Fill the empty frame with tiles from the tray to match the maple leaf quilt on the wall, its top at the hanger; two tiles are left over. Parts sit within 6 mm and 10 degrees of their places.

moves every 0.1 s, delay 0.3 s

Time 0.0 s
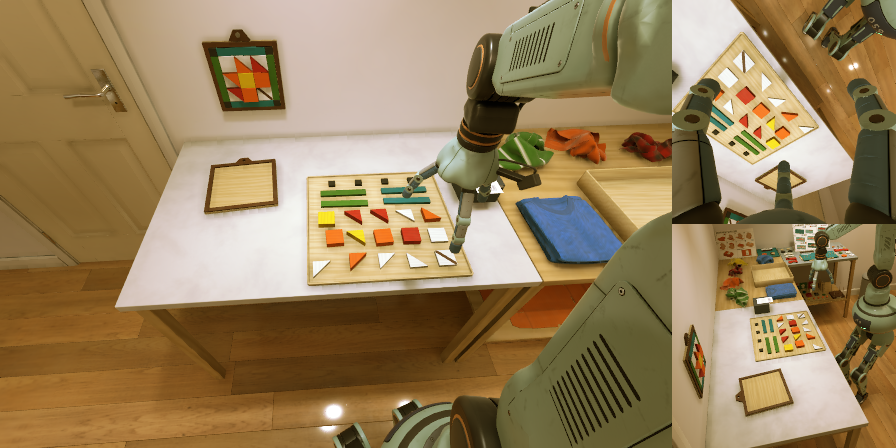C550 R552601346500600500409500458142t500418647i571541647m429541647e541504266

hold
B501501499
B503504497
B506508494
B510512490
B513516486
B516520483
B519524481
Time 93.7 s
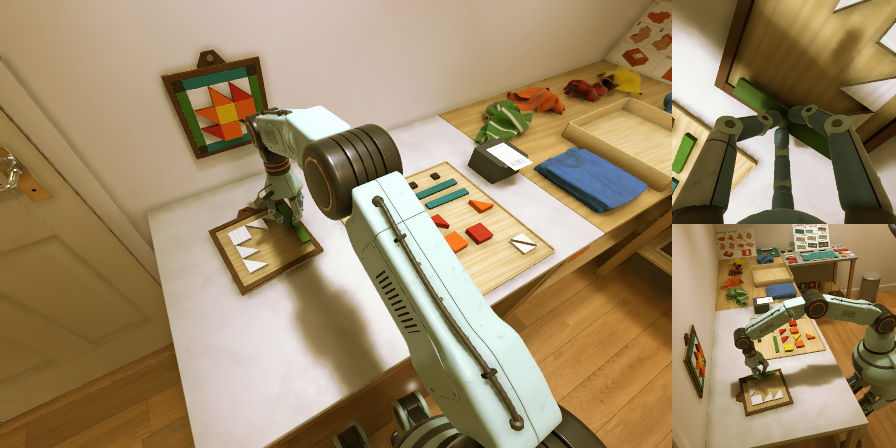C550 R472653385514597480445524580014t500488644i515506646m484506646e504562327

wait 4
R500501500499499500500
R499503500499498500500
R499506501
R499508501
R499505502
R499502503
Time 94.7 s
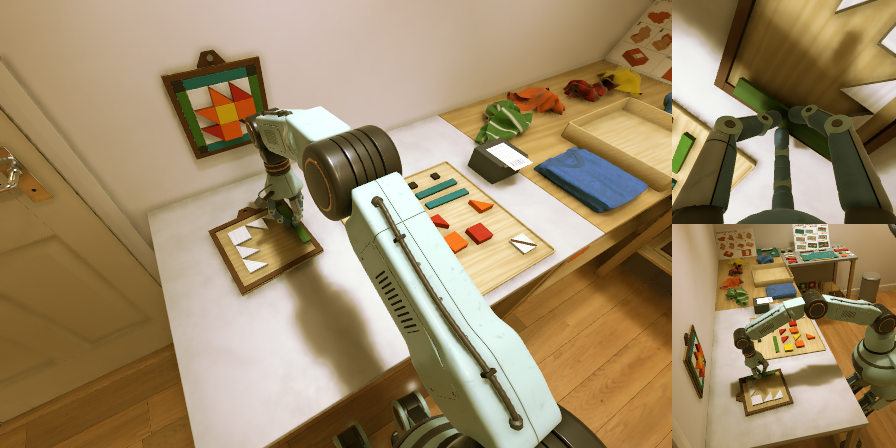C550 R472653385514597480444525579014t500488644i515506646m484506646e504563327

hold
hold
hold
hold
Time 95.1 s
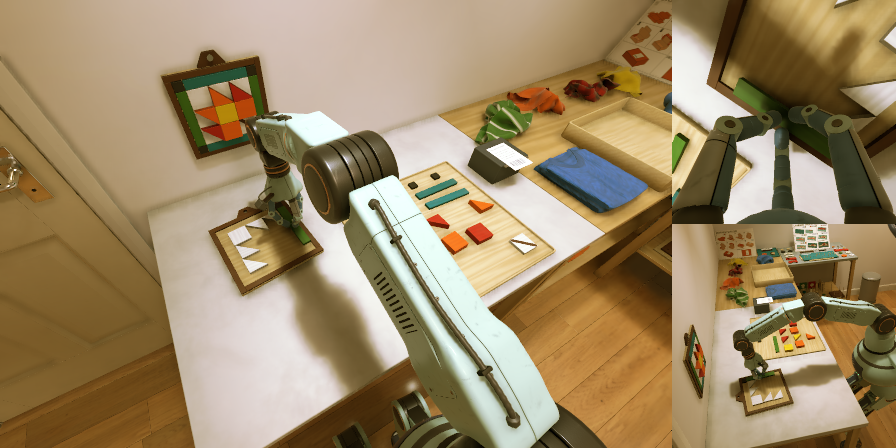C550 R472656386514597480444525579013t500488644i515506646m484506646e504565328

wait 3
R501499500i493499497m506500498
R501499499t500497501i496501498m504501499
Rt500494502i500503500m500503501
Rt500493502i501504500m499504501
Ri502503501m498504501
Rm498502501
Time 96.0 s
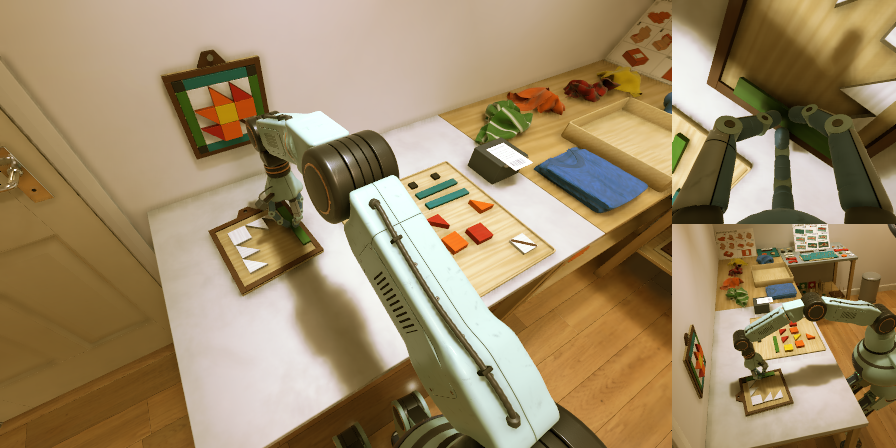C550 R472655386514597480444525579015t500487645i515506646m485506646e504565328

R500498500t500496500i503502500m497502500
R501487500500499500500t500497500
R506477502500497500500
R525478508500491501500
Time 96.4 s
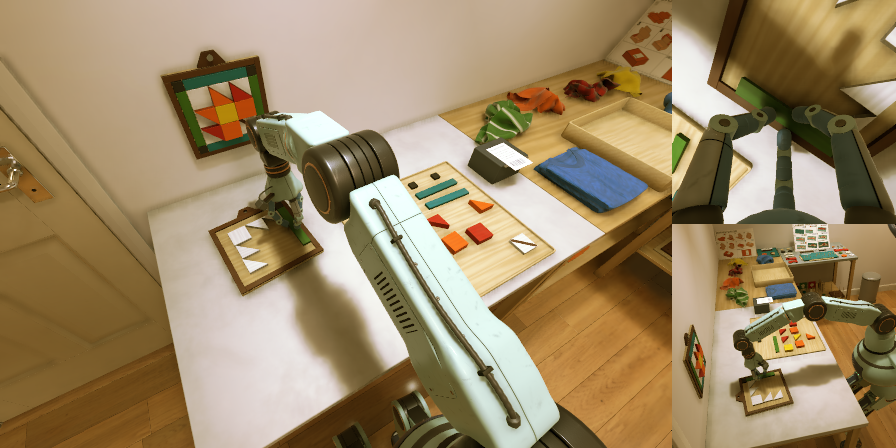C550 R472655386514597480444525579023t500481646i517510647m483510647e504565328

R545486516501483502500
R557494521502479502500
R559498521502477502500
R561500521501476502500
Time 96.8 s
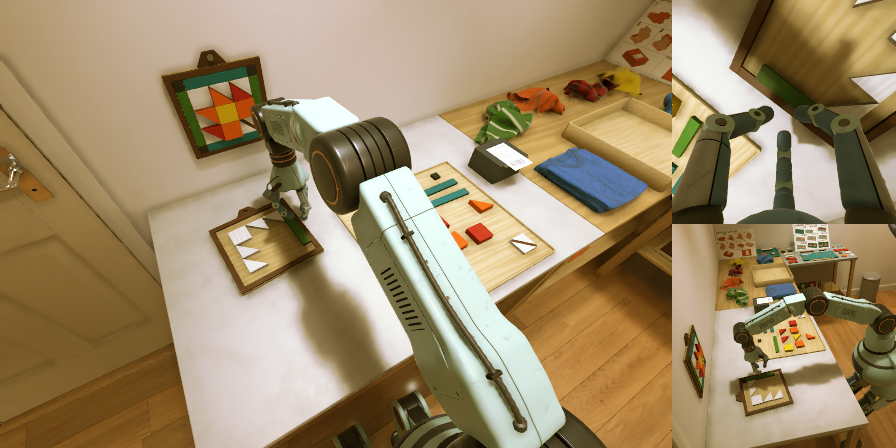C550 R479648388515597482436524573027t500478646i519511646m481511646e507560327

R561500521501476501500
R560500522502476500500
R560499522502476500500
R562500522501476500500
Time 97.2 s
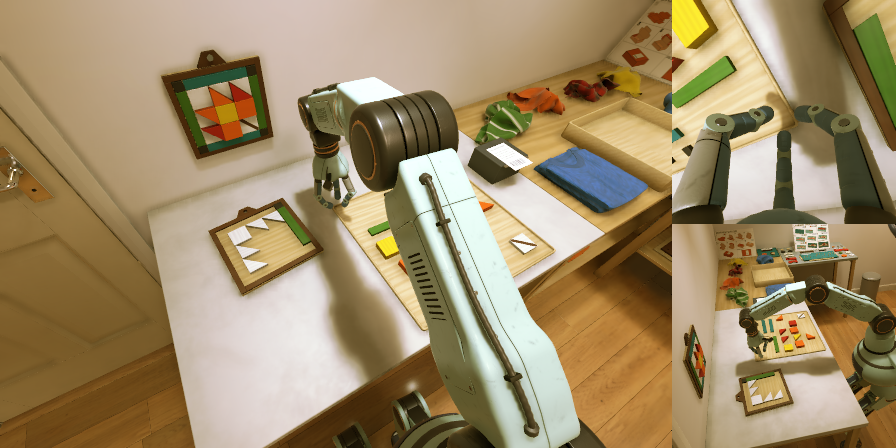C550 R505647397517598489414520547028t500478646i519511646m481511646e519552328

R562500522501476499500
R560500521501477498500
R560500521501476498500
R559500521501476498500
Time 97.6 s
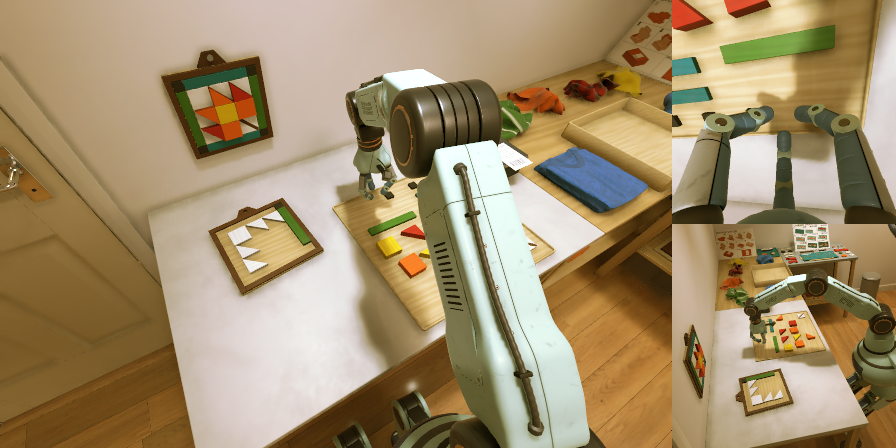C550 R532647407518598497403518514028t500478646i519511646m481511646e530549330

R560500522501477497500
R559501521501477497500
R554504520501479497500
R539512515501485497500
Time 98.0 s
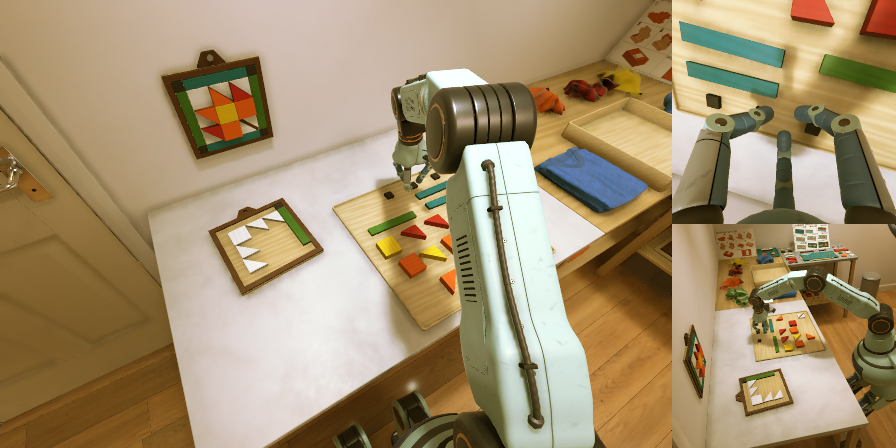C550 R558646416520598504404521479028t500478646i519511646m481511646e542551333

R522519508501491498500
R508514503501496499500
hold
hold
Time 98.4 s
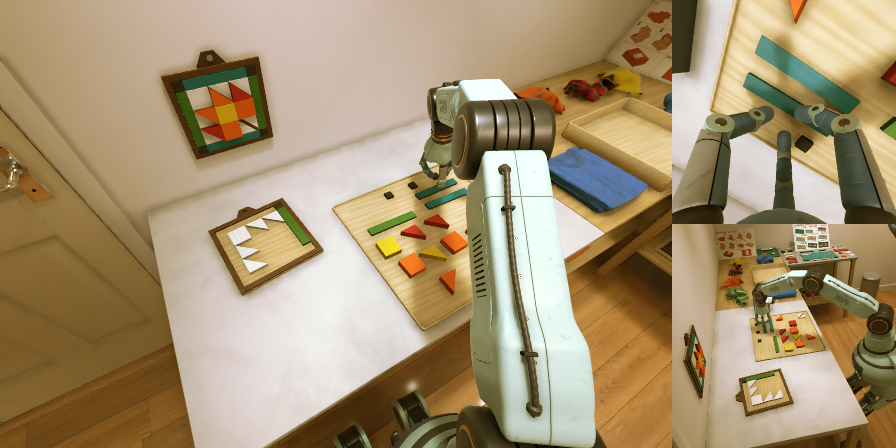C550 R578650423522597510414524455028t500478646i519511646m481511646e552557336

hold
R500508499
R500516499
R500513499
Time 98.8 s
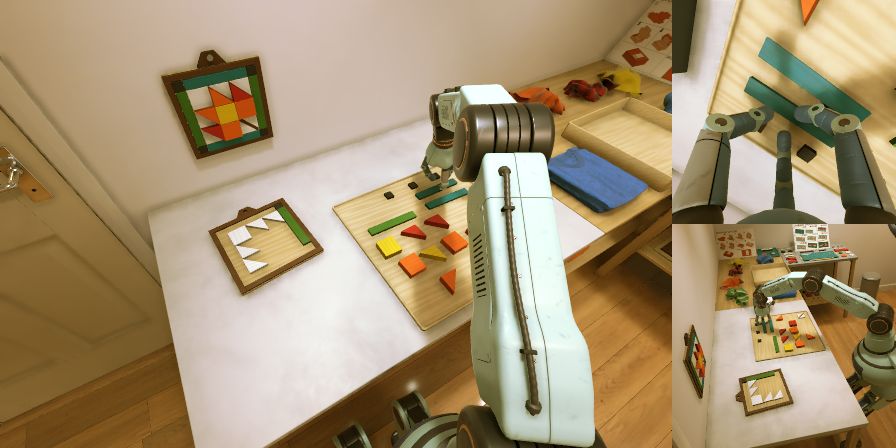C550 R580652424522597511415525454028t500478646i519511646m481511646e554559337

hold
hold
R500500499t500505500i496498500m504498500
hold
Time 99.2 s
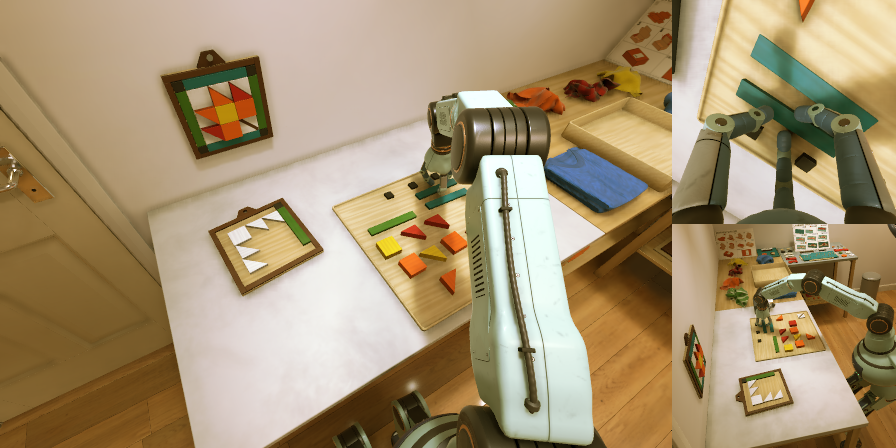C550 R580657423522597511415525454028t500478646i519511646m481511646e554560337

R501500500t500505500i496498500m504498500
R501500500t500504500i496497500m504497500
Rt500501499i498499499m502499499
R500498500t500504498i494497497m506497497
R499488500i493497496m507497496
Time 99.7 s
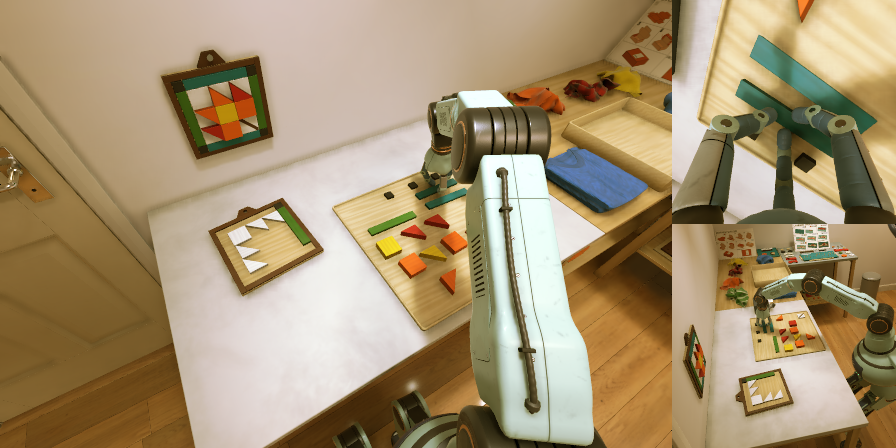C550 R580657423522597511415525454019t500483646i516509646m484509646e554560337

R496476499500503500500t500503499
R480474495501513503500
R461477491503524506500
R446484488503533508500
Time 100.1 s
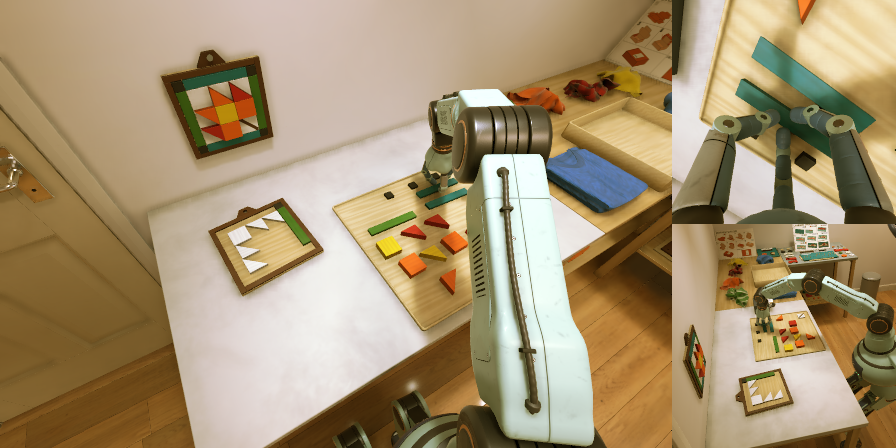C550 R580655423522597511415525454015t500487645i515507646m485507646e554559337

R439490486503538509500
R437493485502539509500
R435494485501541509500
R437495486500540508500
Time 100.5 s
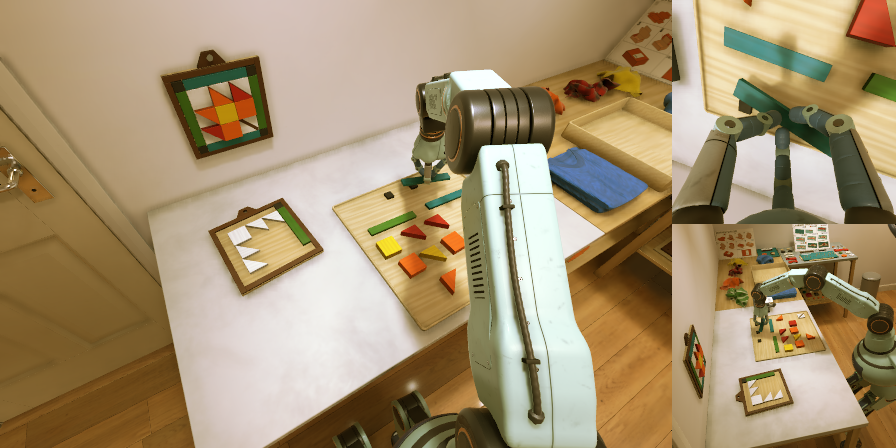C550 R565645420518598509403519485014t500488645i515506646m485507646e547552333

R437496485499540507500
R436497485498541507500
R435498485498541507500
R436500486497541506500
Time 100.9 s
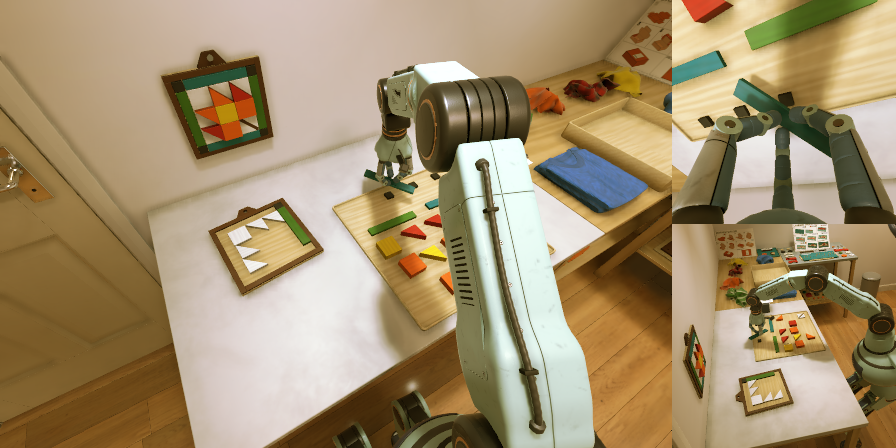C550 R537643414510599504410507543014t500488645i515506646m485507646e537548330

R437500486496541505500
R436502486495541505500
R437503486495540505500
R436505485494541504500
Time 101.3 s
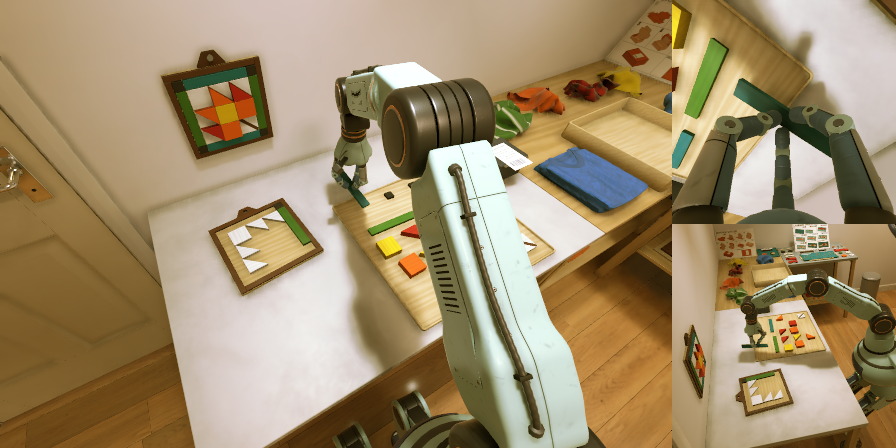C550 R509642407501600498451503587014t500488645i515506646m485507646e526549329

R437505485493541503500
R437507486492540503500
R436508486491540502500
R438508486491539501500
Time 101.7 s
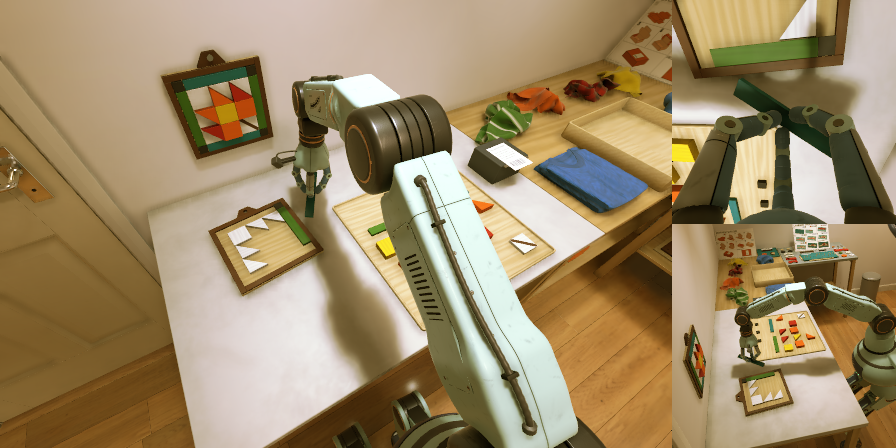C550 R481643401493599492510508599014t500488645i515506646m485507646e516554328

R441510487491537501500
R458516491493527501500
R478521495496515501500
R491515498498507501500
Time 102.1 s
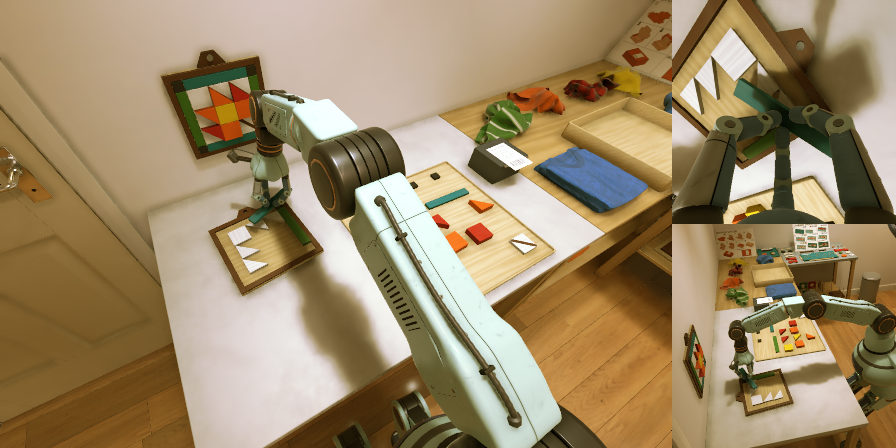C550 R453646395485598487563520575014t500488645i515506646m485507646e504566328

hold
R500500501
hold
hold
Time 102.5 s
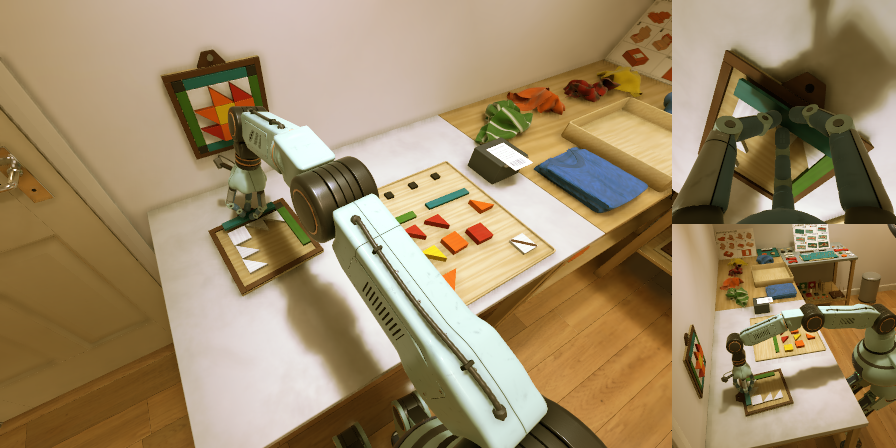C550 R441653392480597485581525553014t500488645i515506646m485507646e499577329

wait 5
R501502499500499499500
R501504499499499499500
R501506500499499499500
R501507500
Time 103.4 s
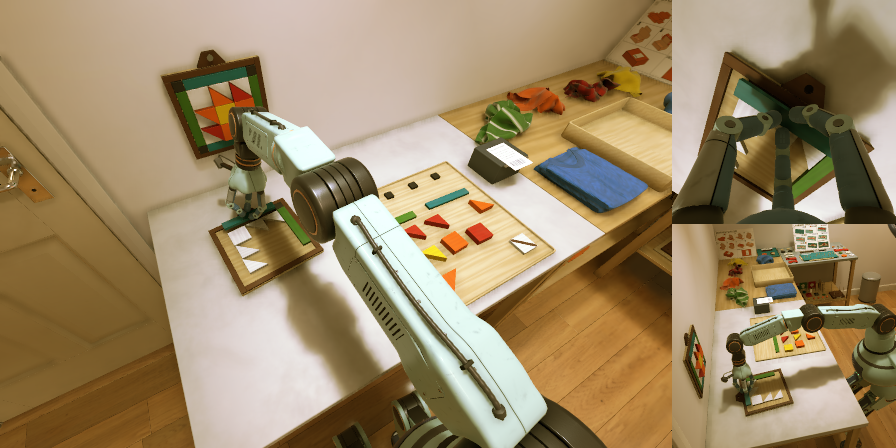C550 R441653392480597485581525553014t500488645i515506646m485507646e499577329

R501504501
R501501502
R501500502
R501501501
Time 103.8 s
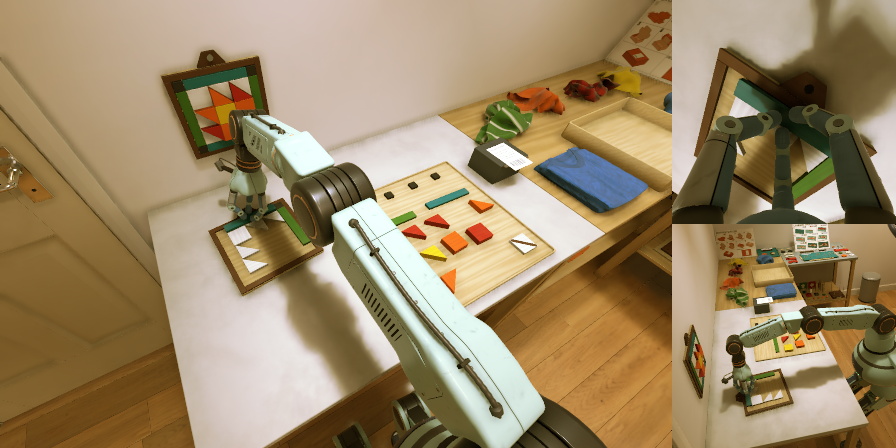C550 R441655392481597484580525554014t500488645i515506646m485507646e499580329

hold
hold
hold
hold
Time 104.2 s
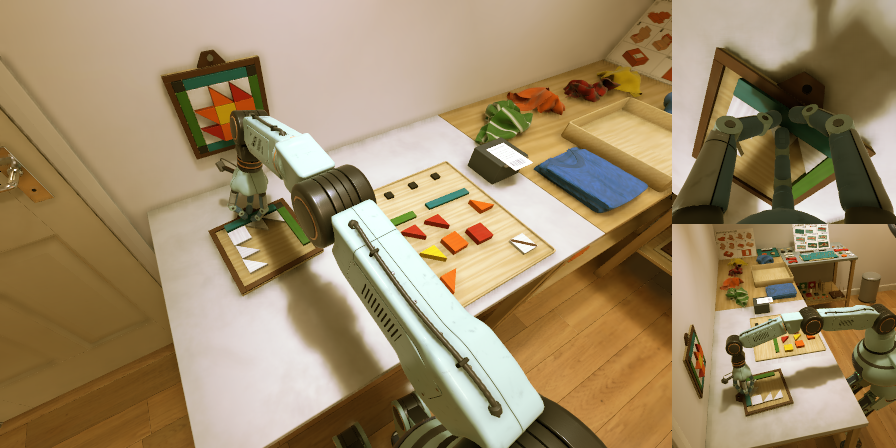C550 R441655392481597484580525554014t500488645i515506646m485506646e499581330

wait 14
R499499500m507499498
R499499499t500498501i496501499m504501499
R499500499t500495501i499502500m501502500
Rt500493502i502503501m499504501
Ri502503501
Ri502503501
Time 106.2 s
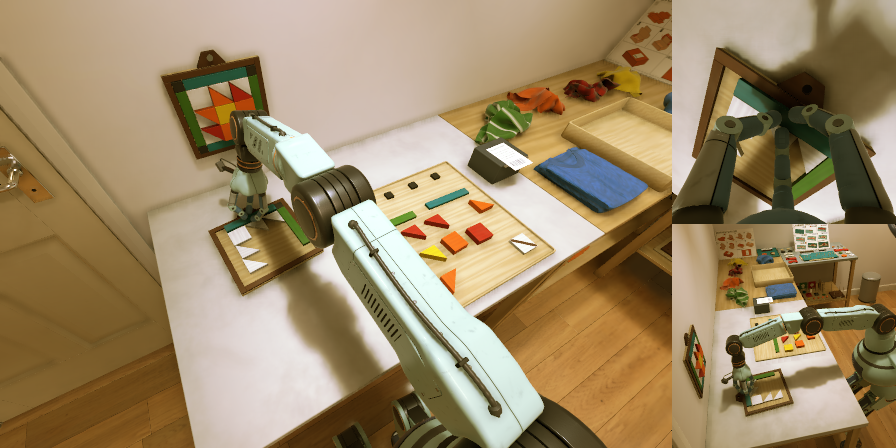C550 R441655392481597484580525554014t500488645i515506646m484506646e499581329

R500498500t500496500i503503500m497502500
R502487501
R507476502i502501500
R527478506500501500500
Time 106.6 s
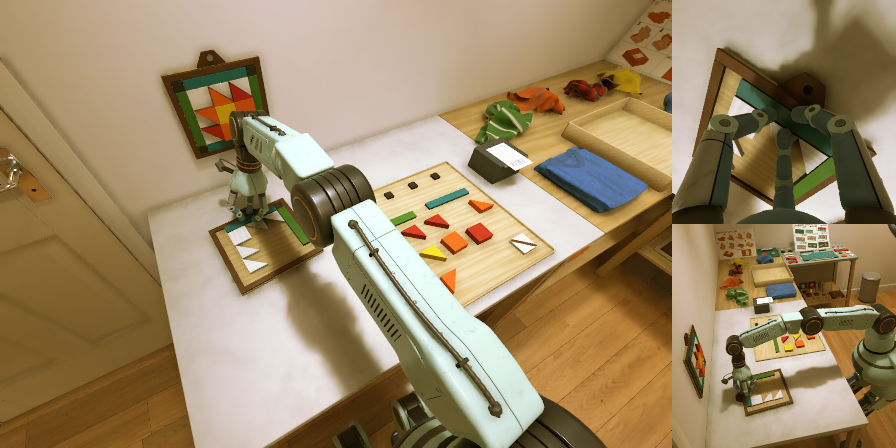C550 R441655392481597484580525554022t500481647i517509647m484510647e499581329

R548488511500502500500
R559495514501503500500
R562498515501503500500
R562499514500502500500
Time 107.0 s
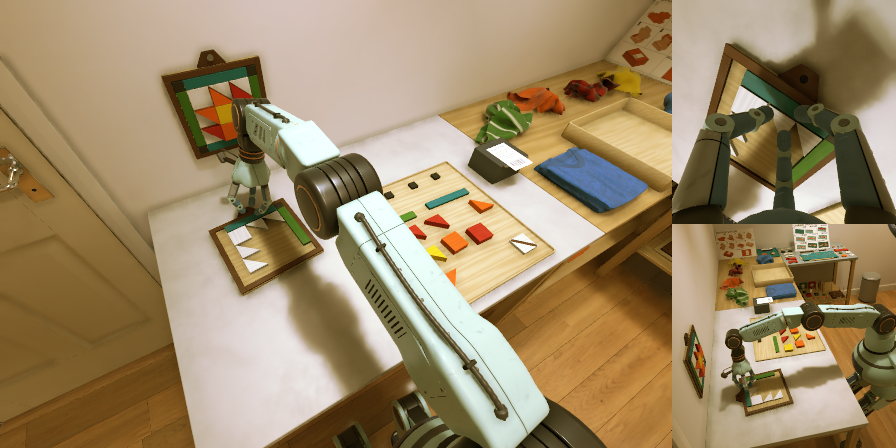C550 R446648393481597484581525554027t500478646i519511647m482511647e502573329

R564500515500502500500
R563500515500503500500
R563500515500503499500
R564500515500502499500
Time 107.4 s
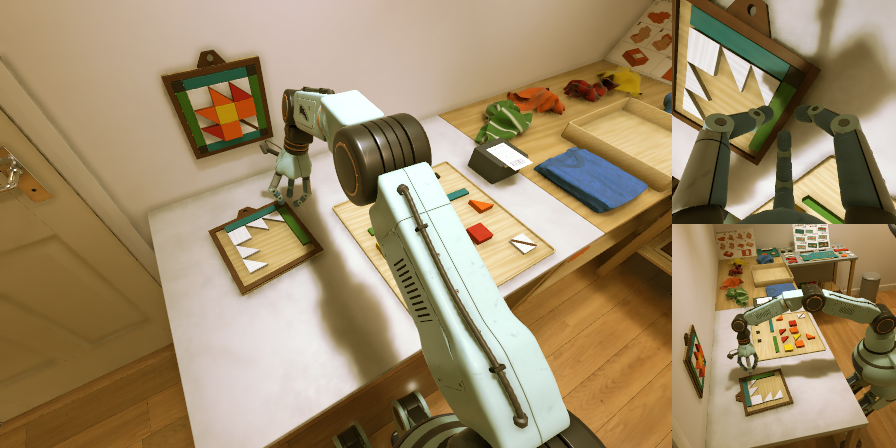C550 R473647399480597486583525551028t500478646i519511647m481511647e516559331

R564500515501502500500
R562500515501503500500
R564500515
R561502515500502499500
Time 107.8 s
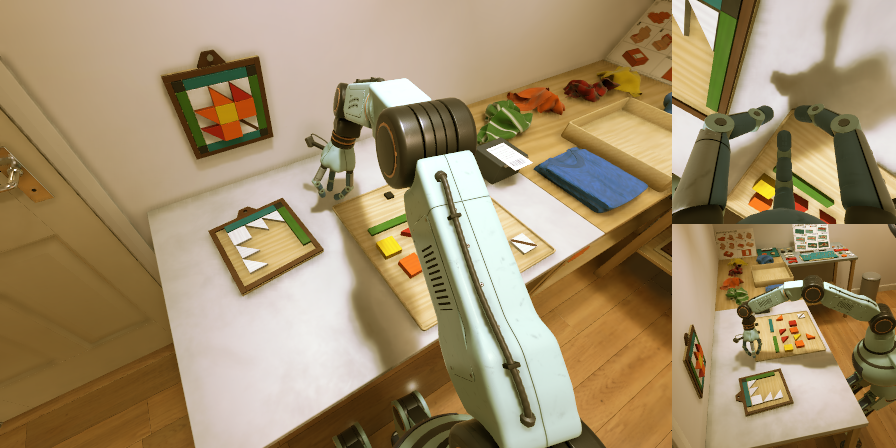C550 R501647406479597487584525547028t500478646i519511647m481511647e529556333

R557505514500503499500
R540512510
R523519505
R509514502
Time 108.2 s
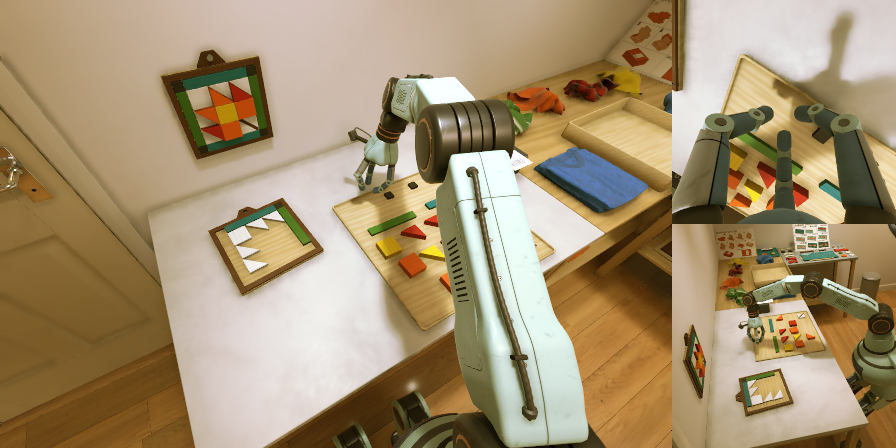C550 R528647412478597488586525545028t500478646i519511647m481511647e542558337

R502505501
hold
hold
hold
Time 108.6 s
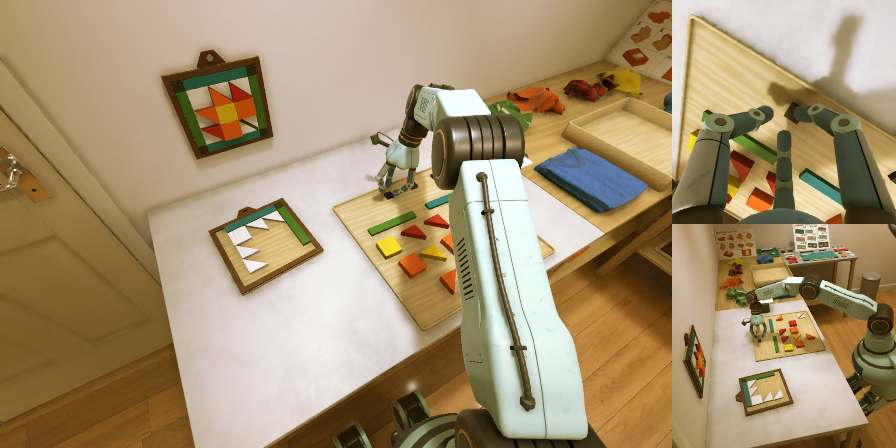C550 R540653414479597488587524543028t500478646i519511647m481511647e548564339

R500509501
R501517502
R501514502
hold
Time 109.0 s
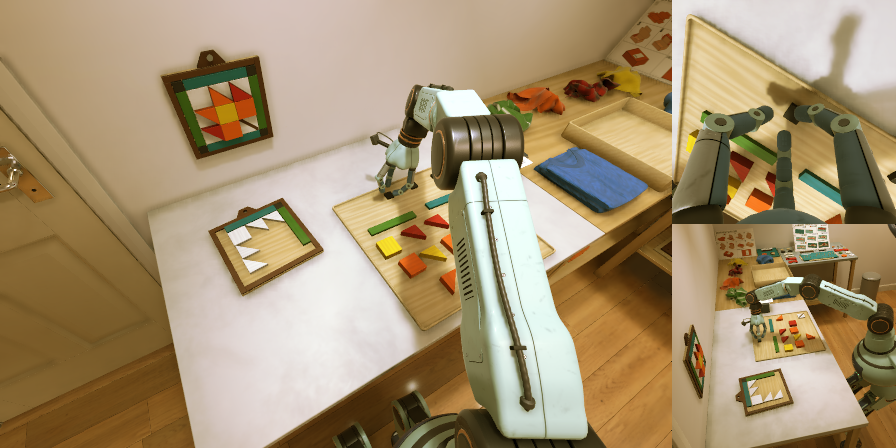C550 R540653415479597489587524543028t500478646i519511647m481511647e548564339

hold
hold
Rt500504500i496497500m505497500
hold
R500500500500501500500t500504500i495497500
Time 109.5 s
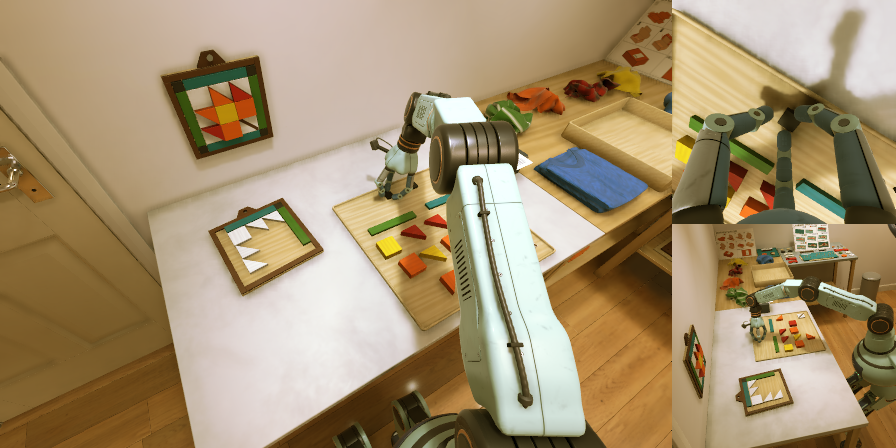C550 R540657415479597488587524543028t500478646i519511647m481511647e548568340

Rt500504501i495498500m504498500
Rt500502500i499500499m501499499
R500499500t500503498i494497497m506497497
R500489499t500504498i492496496m508496496
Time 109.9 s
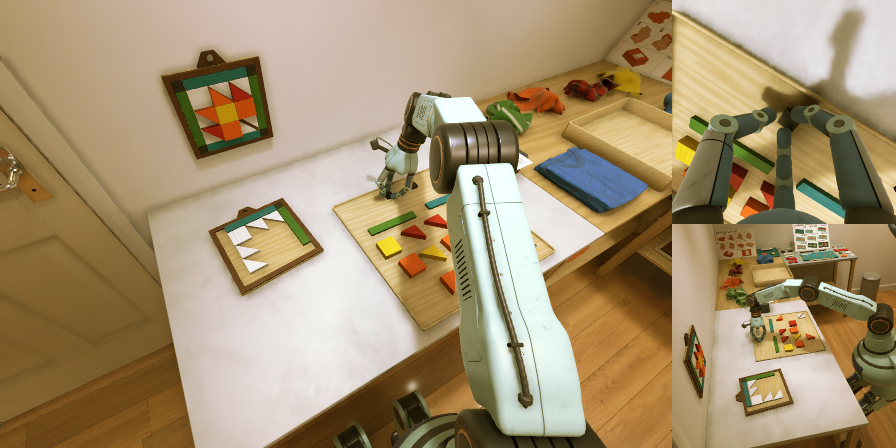C550 R540657415479597489587524542019t500482646i516508647m485509647e548567340

R498478498500498500500t500503498
R488475489502489499500
R475478479503479498500
R464486470503470497500
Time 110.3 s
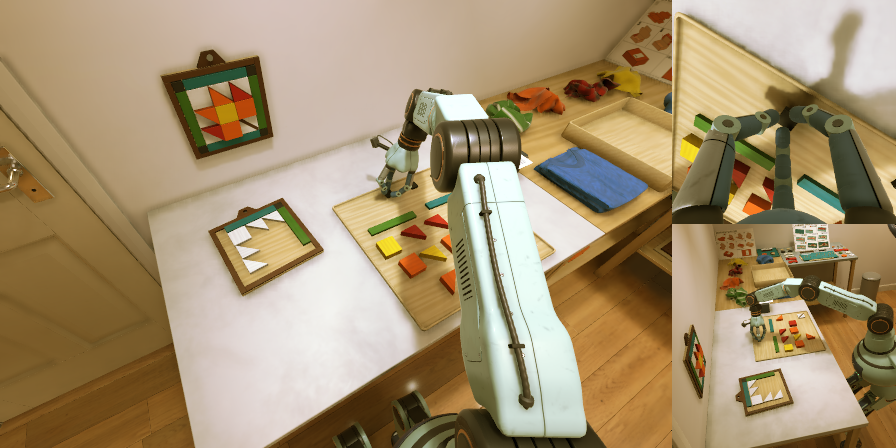C550 R540654415479597489587524543015t500486645i515506647m485506647e548566340

R457495465503464497500
R456499464502462497500
R456500463501461498500
R455500462500461498500
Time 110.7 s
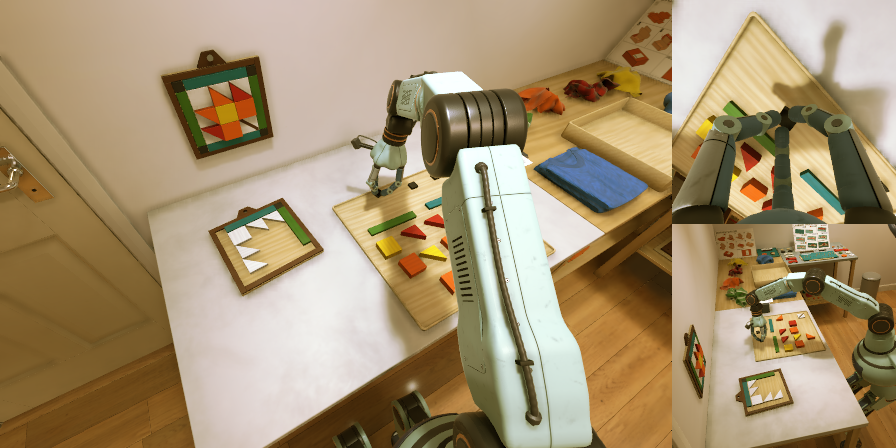C550 R529647405486598487567519571014t500487644i515506646m485506647e541553334

R454500462499461498500
R455500463497461498500
R454500462496461499500
R455501463495462499500
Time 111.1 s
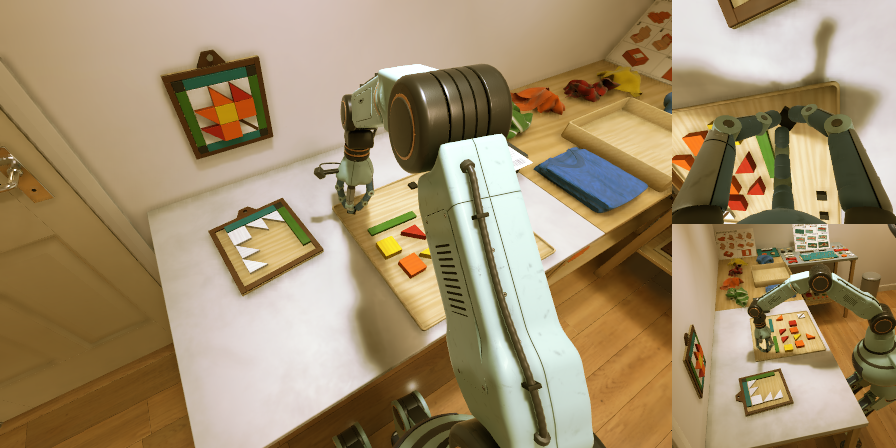C550 R509647389498599484517516597014t500487644i515506646m485506647e529543326

R459504465495465499500
R471512476496476500500
R483518487497486500500
R493513495498494500500
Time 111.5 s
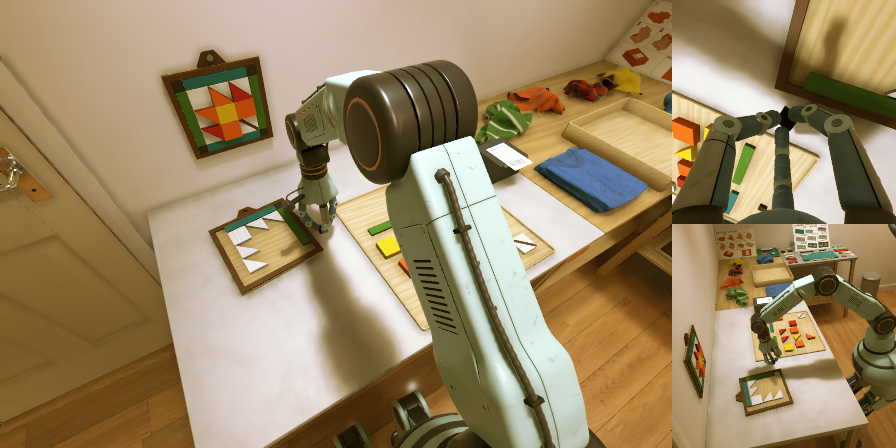C550 R490647373511598481462521590014t500487644i515506646m485506647e517540319

R499504499
hold
hold
hold
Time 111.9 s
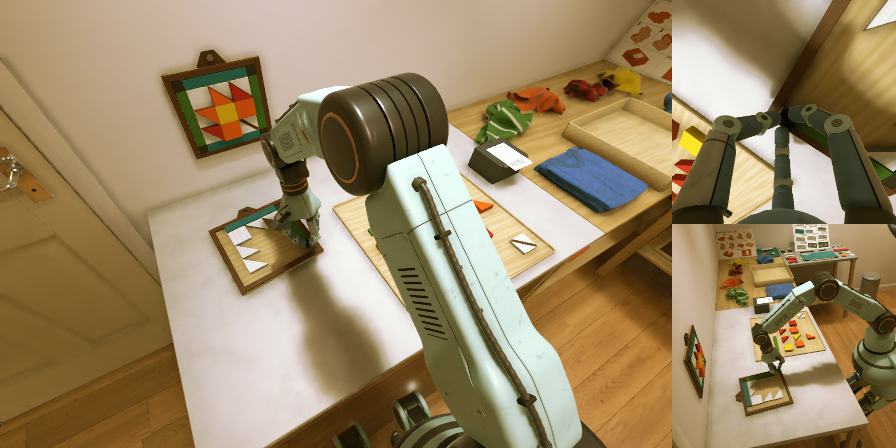C550 R484652368515597480445525580014t500487644i515506646m485506646e511542317

R499502499
R498504497500499500500
R498505497
R499504499
R499502501
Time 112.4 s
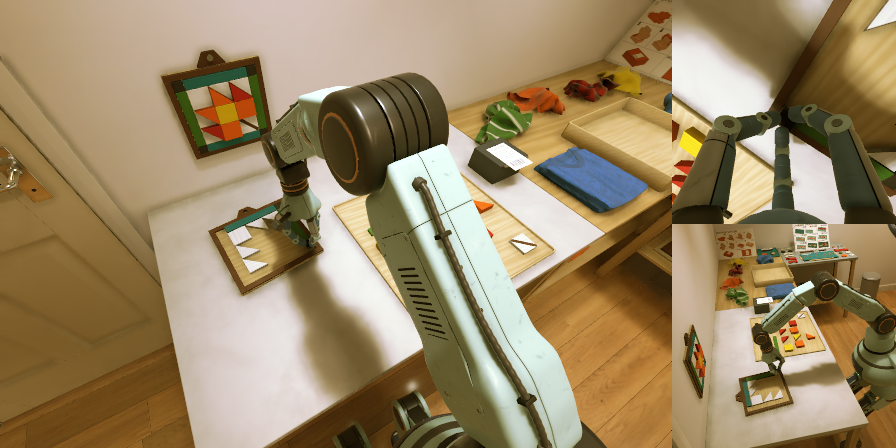C550 R484653368515597480446525580014t500487644i515506646m485506646e511542318

R499501502
R499503502
R500504501
R502503500
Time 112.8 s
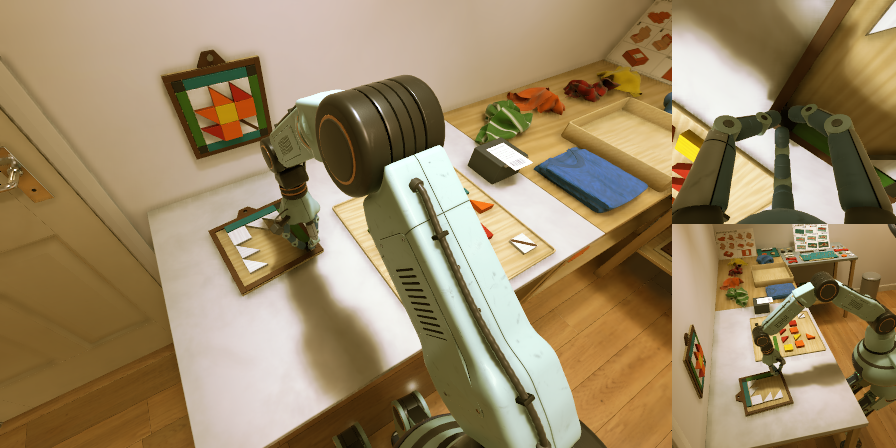C550 R483654367515597480445525580014t500487644i515506646m485506646e510543318

R503501500
R502500500
hold
hold
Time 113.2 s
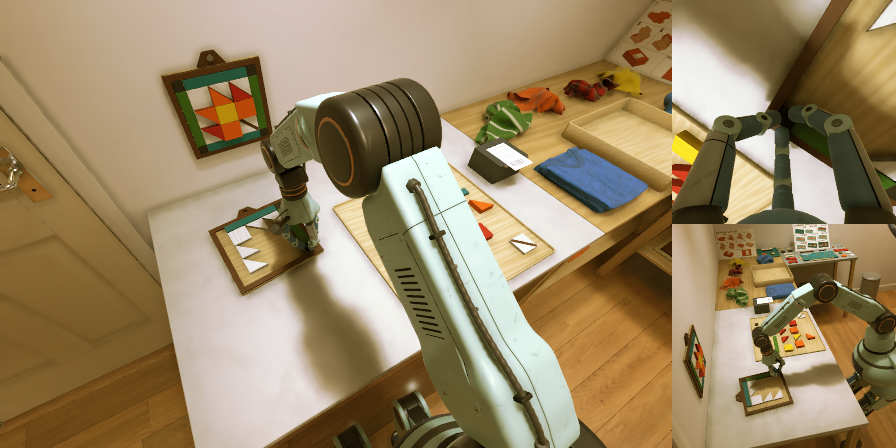C550 R483656368515597480445525580014t500487644i515506646m485506646e510544319

R501499499
R502499498t500498501i494500498m506500498
R502500498t500495502i498502499m501502499
Rt500494502i501503500m498503500
Ri501503500m498503500
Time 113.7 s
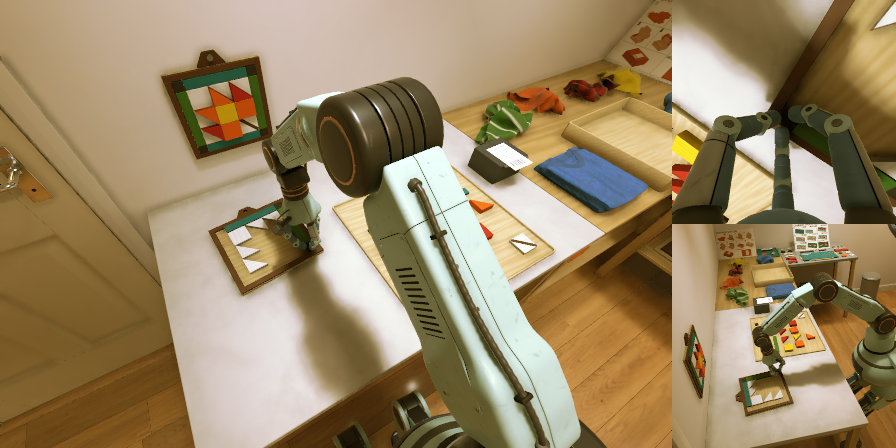C550 R484655367515597480445525580014t500487644i515506646m485506646e510544318

Rt500497501i502503500m498503500
Ri501501500m499501500
R500498500t500497500i503501500m497502500
R501487501m498501500
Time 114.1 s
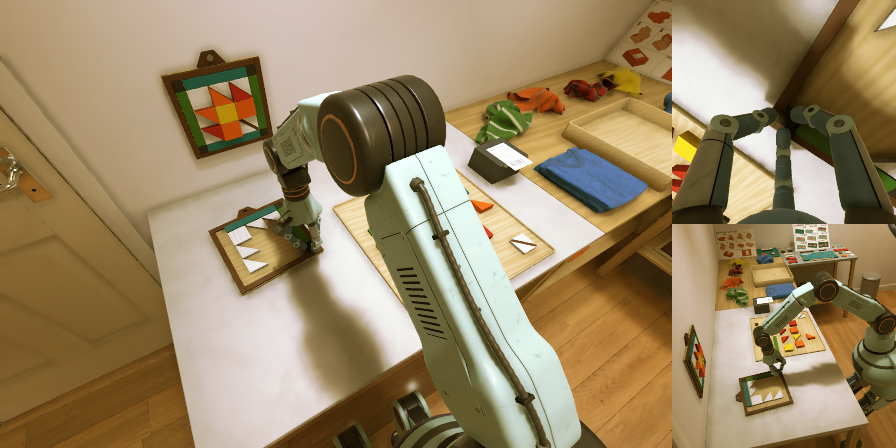C550 R484655367515597480445525580020t500482646i516509647m484509646e510543318

R505477504500498501500i502501500
R520478515500489502500
R536486528501481502500
R546494536501476502500
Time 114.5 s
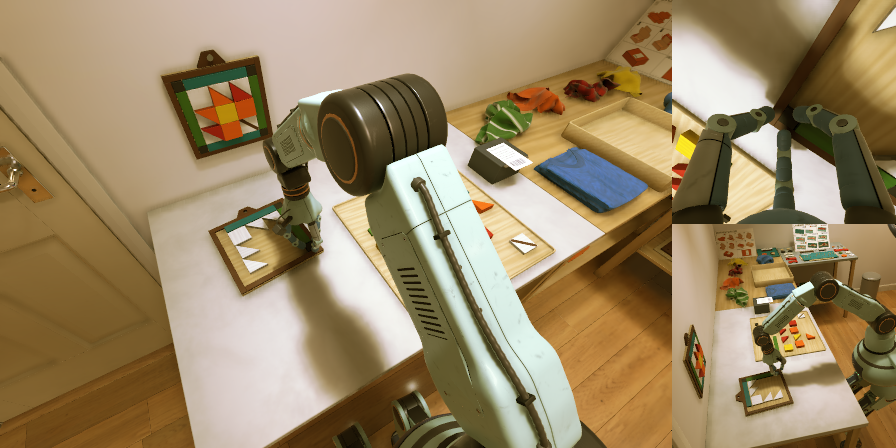C550 R485653367515597480445525580026t500479646i518510647m482511647e511542317

R549498538502474502500
R551500539502473501500
R550500539502473501500
R551501540501472500500
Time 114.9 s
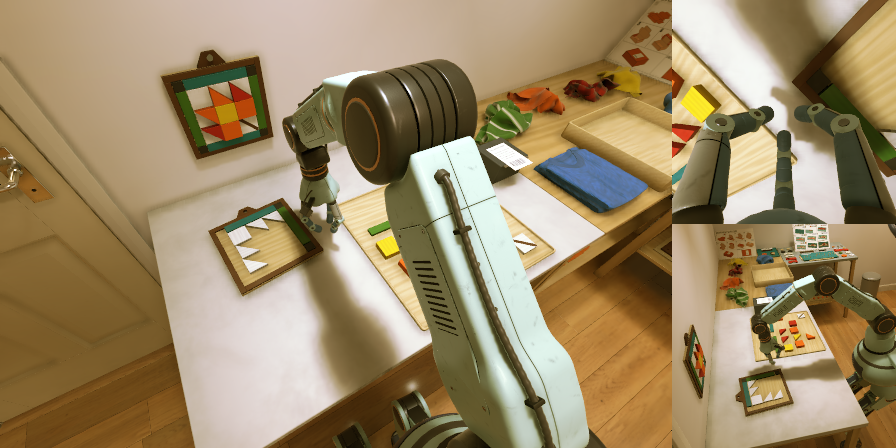C550 R498647377516598485427522564027t500478646i519511647m481511647e517540319

R550501539501473499500
R550501539502473499500
R549500539502474499500
R550500539501473498500
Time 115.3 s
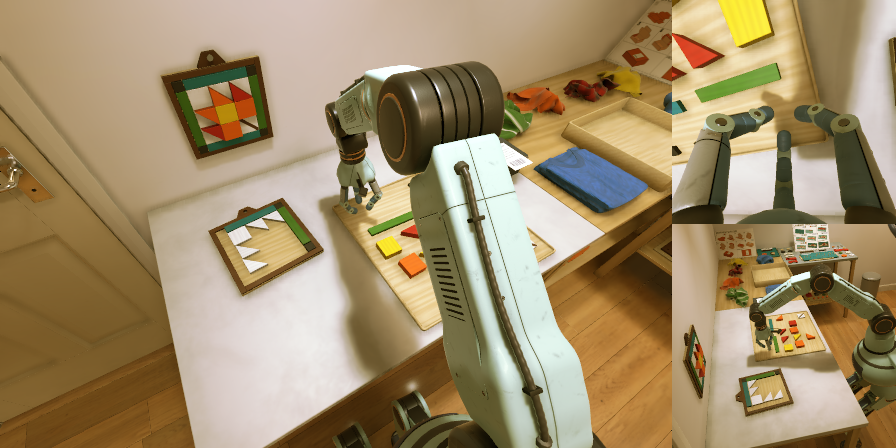C550 R520647394518598493406519530027t500478646i519511647m481511647e527542324

R550500539501473497500
R548502538501474497500
R545505536501476497500
R533513526501483497500
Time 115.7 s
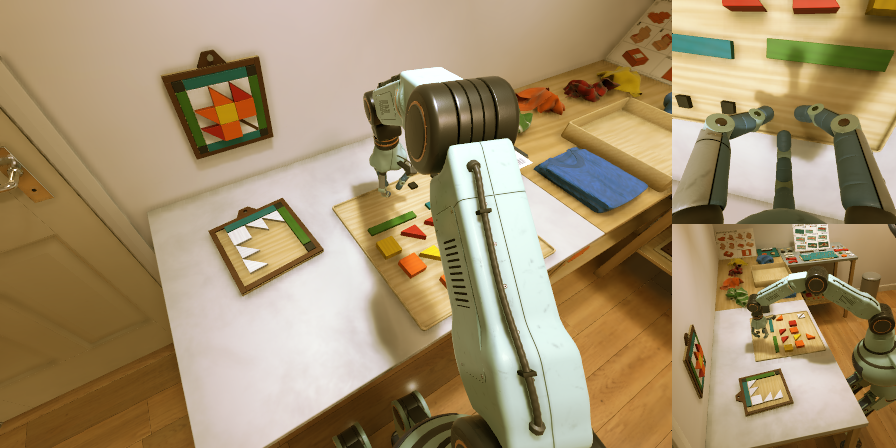C550 R542647411520598501403520491027t500478646i519511647m481511647e536549331

R517519514502491498500
R506514505501496499500
R501505502
hold
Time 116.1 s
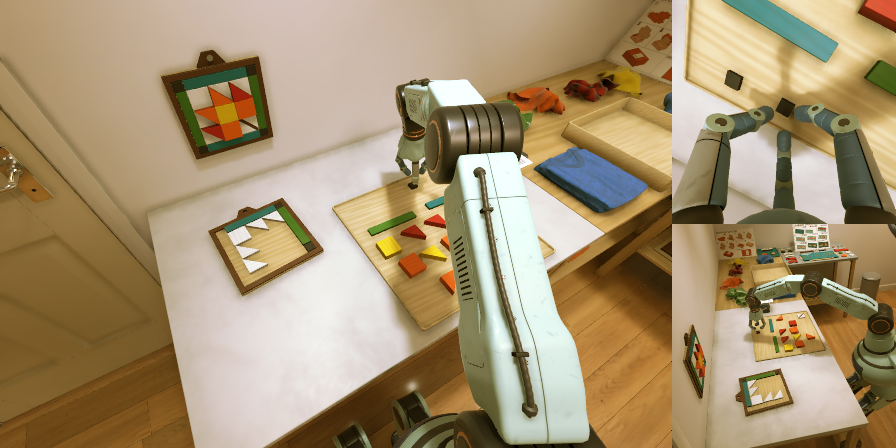C550 R561649425522597508412524459027t500478646i519511647m481511647e544560337

hold
R498508500
R498515500500499500500
R499512500
